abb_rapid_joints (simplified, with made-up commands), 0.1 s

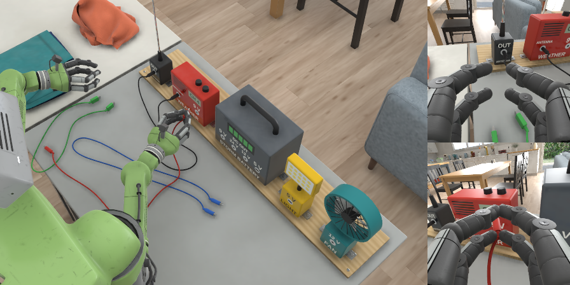R joints -37 -41 91 39 89 36 -10, 606 39 156, 99 10 -10, 9 -99 -10, 0, tips 18 -4 146, 18 6 148, -18 7 147, -18 -10 147. L joints 46 -9 86 10 100 -89 27, 604 398 135, 83 -48 -28, -50 -87 0, 15, tips 18 16 147, 18 -16 147, -18 -16 146, -18 16 147. Torso joints 606. Base. Camera -94 -542 1331, 47 32 -82, 55 -83 0
T_ROB_R: MoveAbsJ [-37.2,-40.7,90.6,38.8,89.3,36.5,-10.5], v10, fine, tool0;
T_ROB_R: g_MoveTo 0.0;
T_ROB_R: Set_thumb [18.4,-3.8,146.5];
T_ROB_R: Set_index [18.4,5.6,147.8];
T_ROB_R: Set_middle [-18.4,6.9,147.5];
T_ROB_R: Set_ring [-18.4,-9.8,147.4];
T_ROB_L: MoveAbsJ [45.5,-9.1,85.8,9.5,100.5,-89.1,26.8], v10, fine, tool0;
T_ROB_L: g_MoveTo 15.1;
T_ROB_L: Set_thumb [18.4,15.5,146.7];
T_ROB_L: Set_index [18.4,-15.5,146.5];
T_ROB_L: Set_middle [-18.4,-15.7,146.4];
T_ROB_L: Set_ring [-18.4,16.0,146.7];
Set_torso [606.5];
Set_base [0.0,0.0,0.0];

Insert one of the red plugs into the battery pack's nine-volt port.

T_ROB_R: MoveAbsJ [-40.2,-40.4,91.9,36.0,87.5,50.9,-15.8], v200, fine, tool0;
T_ROB_R: Set_thumb [18.4,18.8,132.5];
T_ROB_R: Set_index [18.4,-30.0,124.2];
T_ROB_R: Set_middle [-18.4,-28.3,124.5];
T_ROB_R: Set_ring [-18.4,25.9,125.9];
T_ROB_L: Set_thumb [18.4,15.7,146.9];
T_ROB_L: Set_index [18.4,-15.9,146.3];
T_ROB_L: Set_middle [-18.4,-16.1,146.4];
T_ROB_L: Set_ring [-18.4,16.4,147.1];
Set_base [-0.1,0.2,0.0];
